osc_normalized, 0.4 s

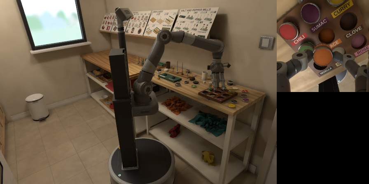R 626 38 89, 1 -3 -100, -11 -99 3, 37, tips 0 -31 175, 30 103 173, 0 29 177, -30 98 175. Base. Camera 3 -1243 675, 2 91 -42, 100 -5 -8

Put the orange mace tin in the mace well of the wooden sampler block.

[0.153, -0.079, -0.123, 0.006, 0.024, 0.000, 0.72, 0.000, -0.006, 0.006, 0.000, 0.000, 0.000, 0.000, 0.007, 0.000, 0.000, -0.008, 0.003, 0.000, 0.000, 0.000]
